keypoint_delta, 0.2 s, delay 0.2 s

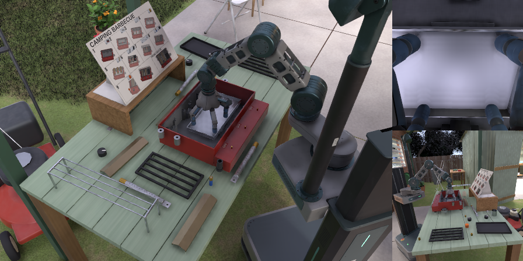R 51 1110 1148, 5 100 1, -96 5 -26, 130, tips 0 -74 157, 74 0 157, 0 74 158, -74 0 157. Base. Camera 1167, -1 72 69, 100 1 0

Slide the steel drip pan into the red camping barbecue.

R500506500529499507470501492t500480500i520500500m500521500r481500500
